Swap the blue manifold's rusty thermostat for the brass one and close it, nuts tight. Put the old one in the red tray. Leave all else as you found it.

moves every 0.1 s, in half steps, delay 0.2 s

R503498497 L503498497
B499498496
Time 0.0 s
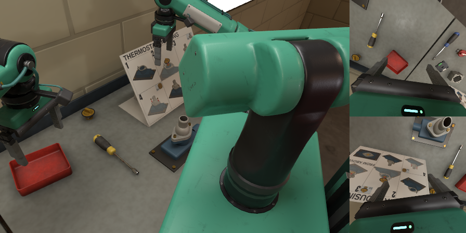C542 R498617462500600500469500405110e581602455 L431615348500600499469499405110e414571258

B496493487
R503498500 L503498500 B493487474
B489481461
B485475449
B481470439
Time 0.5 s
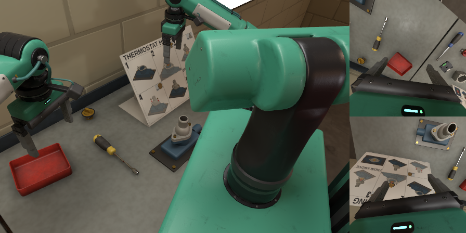C542 R513617469500600500462500407110e597602455 L439615360501600499463499407110e416571272

B479467432
B477464426
R500496494 L500498494 B477463423
B476462422
B477464425
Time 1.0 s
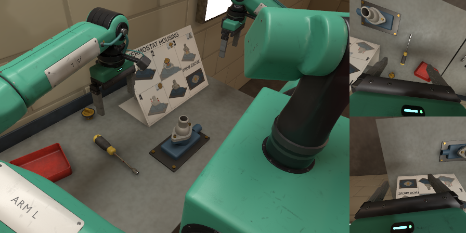C542 R576617484500600499440500420110e652602449 L476615397500600499441499420110e431571317

B478466429
B481469436
B483472444
B487478456
B491484468
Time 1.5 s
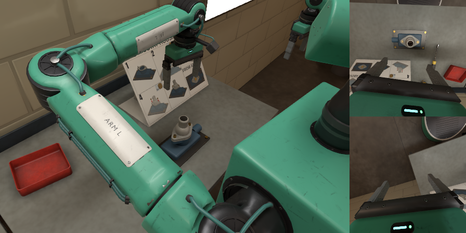C542 R638617482500600500422499437110e703602430 L520615422499600499423499437110e456571356

B495491480
hold
hold
hold
hold
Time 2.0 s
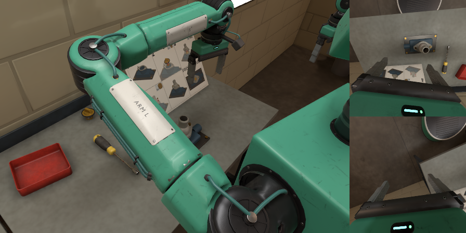C542 R653617479500600500418500442110e715602424 L531615427500600499419499442110e464571365

hold
hold
L497498497
hold
R497498497
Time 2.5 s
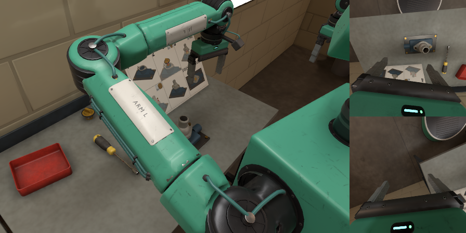C542 R653617479500600500418500442110e715602423 L532615427500600499419499442110e464571365

R499500496499498501500
hold
R500500494500498503500
R499502496500498503500
R499502496500496503500e499508499
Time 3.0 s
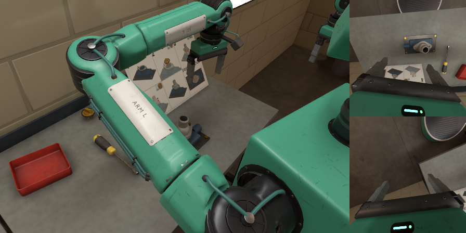C542 R653617479499600499419498441110e715602423 L531615427500600499419499442110e464571365

R497502494499496504500e500510500
R497504494499496504500e497514500
R497506494499496504500
R494504494499494504500
R494506494499494504500e499508501
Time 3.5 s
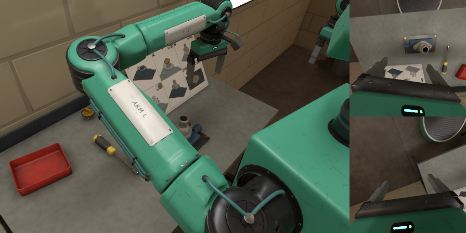C542 R652619479495600498421495439110e715605423 L531615427500600499419499442110e464571365

R494506494497494506500e497512503
R491506494497492506500e496516504
R489506494499492507500e494516506
R489508494499492507500e494518503
R487510493497490508500e494518503
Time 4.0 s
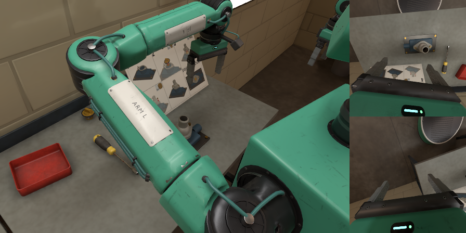C542 R650621478490599495426489434110e715609423 L531615427500600499419499442110e464571365

R483508494497488508500e494512506
R480510494499488507500e493518507
R477506494499488507500e490518510
R475506494499488510500e489516511
R472508494499486510500e489518511
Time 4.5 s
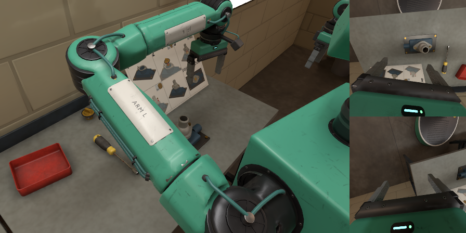C542 R646624477484598492434483427110e713614425 L531615427500600499419499442110e464570365

R470506496499486510500e486518514
R466504494499484510500e486512517
R463504494499484510500e486512517
R462502493500482508500e479516521
R460500494500482508500e477514523
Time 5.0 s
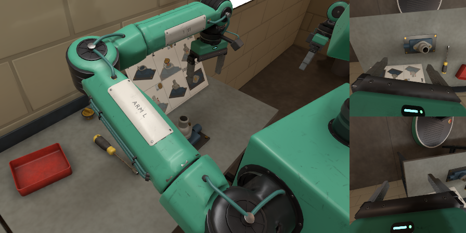C542 R637627477477596487447476419110e709618428 L531615427500600499419499442110e464571365

R456498493500480508500e479508524
R453496493501480510500e475510526
R453494493503480508500e475508526
R452492492503478508500e473504527
R452488489503478508500e472500528
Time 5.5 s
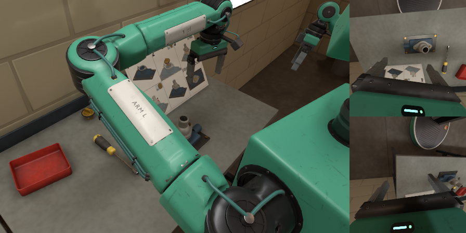C542 R625626476472595483464473410110e703621435 L531615427500600499419499442110e464571365

R450486490504478507500e470500530
R450486487503476506500e465502533
R450484487504474504500e465496533
R452480486506474506500e466490531
R452478483507474504500e466486531
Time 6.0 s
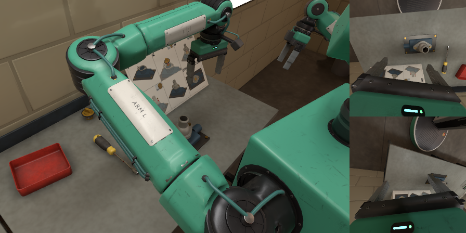C542 R612623474471594479486475404110e695620442 L531615427500600499419499442110e464571365

R455478483506476503500e468482530
R456476485507476501500e469478528
R458476483507476501500e466478528
R460476483508476500500e468472527
R463474483508478500500e470470524
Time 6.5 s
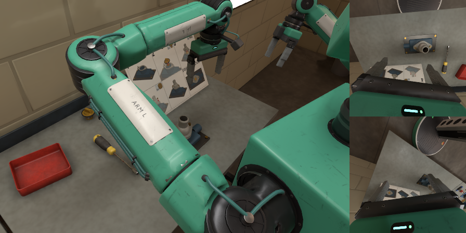C542 R600618470475594479510481402110e687615450 L531615427500600499419499442110e464571365

R467474482508478500500e473466521
R470474482508478497500e475464520
R473474485508480497500e473460518
R473474485508482497500e476458516
R479476485508482497500e479460513
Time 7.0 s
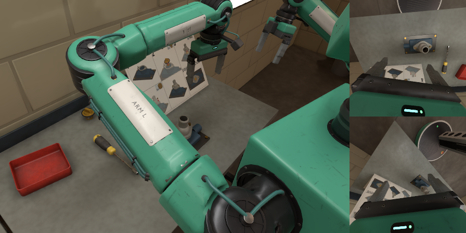C542 R592612466481596482529488405110e680605455 L531615427500600499419499442110e464571365

R482476485510484496500e480462514
R483476486508486494500e482462510 Le500506500
R484476487508486494500e480460509
R489476489508486494500e486462506
R491478489508488494500e489462503
